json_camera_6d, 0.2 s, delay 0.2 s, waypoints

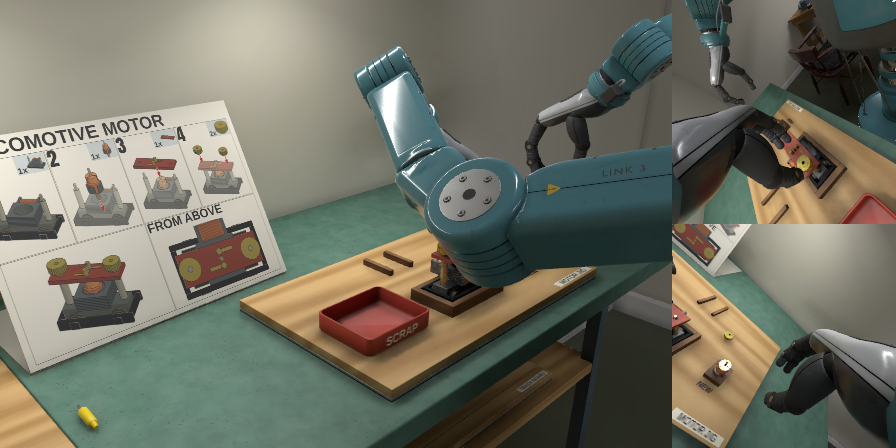R 353 -88 1073, -1 93 36, -68 -27 68, 41, tips 15 19 124, 24 75 125, 7 75 125. L 159 -6 925, -1 93 36, -84 18 -50, 42, tips 15 -19 125, 23 -75 126, 6 -76 126. Base. Camera 472, 1 -93 -36
{"right": {"position": [0.353, -0.088, 1.073], "rotation": [-0.730, 0.238, -0.640, -0.683, -0.273, 0.677], "gripper": 0.041, "thumb": [0.015, 0.019, 0.124], "index": [0.024, 0.075, 0.125], "middle": [0.007, 0.075, 0.125]}, "left": {"position": [0.159, -0.006, 0.925], "rotation": [0.536, 0.312, -0.785, -0.844, 0.183, -0.504], "gripper": 0.042, "thumb": [0.015, -0.019, 0.125], "index": [0.023, -0.075, 0.126], "middle": [0.006, -0.076, 0.126]}, "base": [0.000, 0.000, 0.000]}

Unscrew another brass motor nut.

{"right": {"position": [0.354, -0.087, 1.073], "rotation": [-0.731, 0.238, -0.640, -0.683, -0.272, 0.678], "gripper": 0.041, "thumb": [0.015, 0.018, 0.124], "index": [0.024, 0.075, 0.125], "middle": [0.007, 0.075, 0.125]}, "left": {"position": [0.157, -0.002, 0.924], "rotation": [0.538, 0.313, -0.782, -0.843, 0.185, -0.506], "gripper": 0.034, "thumb": [0.016, -0.026, 0.124], "index": [0.023, -0.071, 0.125], "middle": [0.006, -0.073, 0.125]}, "base": [0.000, 0.000, 0.000]}
